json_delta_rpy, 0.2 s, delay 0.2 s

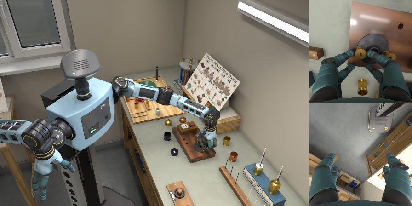R 271 -389 424, 0 0 -100, 0 100 0, 112, tips 19 -66 131, 19 66 131, -19 66 131, -19 -66 131. L 572 382 73, 0 0 -100, -85 53 0, 28, tips 19 22 131, 19 -23 131, -19 -22 131, -19 22 131. Base. Camera 854 -699 1175, -41 69 -59, 86 51 0

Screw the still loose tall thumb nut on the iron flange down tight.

{"left": {"position": {"x": 4.0, "y": -4.0, "z": 0.1}, "rotation": {"roll": -0.1, "pitch": 0.2, "yaw": -16.6}, "grip": 0.07, "thumb": {"thumb_x": 0.0, "thumb_y": 1.6, "thumb_z": 0.3}, "index": {"index_x": 0.0, "index_y": -0.9, "index_z": 0.1}}}
